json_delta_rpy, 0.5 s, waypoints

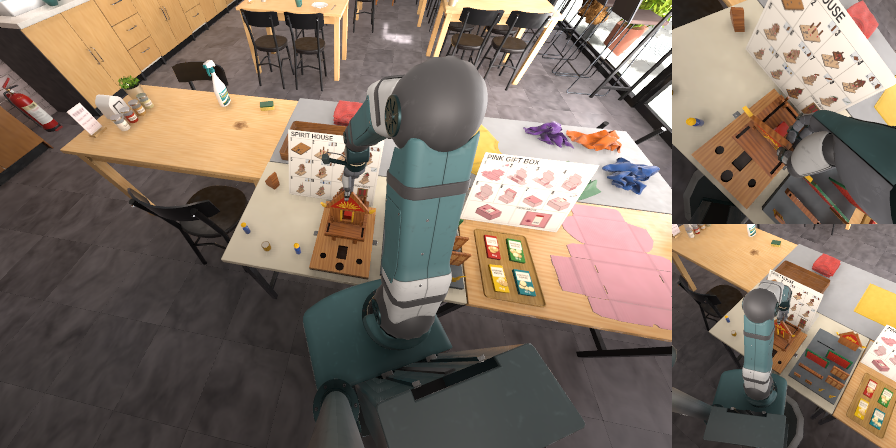R 448 -23 255, -54 22 -81, 75 -30 -59, 1, tips 19 59 116, 23 73 99, 5 75 105. Base. Head -17 58. Camera 6 153 864, 51 -15 -85, -29 -96 0

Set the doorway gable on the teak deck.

{"arm": {"position": {"x": -0.4, "y": -0.3, "z": -10.0}, "rotation": {"roll": 0.0, "pitch": -0.2, "yaw": 0.0}, "grip": 0.00, "thumb": {"thumb_x": 4.0, "thumb_y": 20.2, "thumb_z": -17.0}, "index": {"index_x": -0.2, "index_y": -3.5, "index_z": 0.6}, "middle": {"middle_x": -0.1, "middle_y": -2.8, "middle_z": 0.2}}}
